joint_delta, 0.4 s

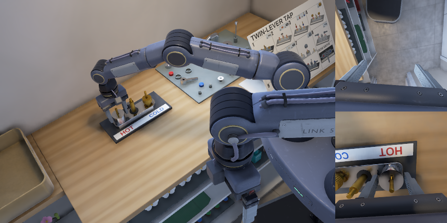R joints 24 64 -26 37 7 69 39, 580 -536 62, 0 0 -100, 96 27 0, 60. L joints -27 17 -3 85 -17 87 27, 427 127 382, 0 0 -100, 0 100 0, 110. Torso joints 570. Base. Camera 591 428 974, -15 -69 -71, -93 35 -14

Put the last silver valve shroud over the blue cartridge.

R486463496497494541502500 B500500500
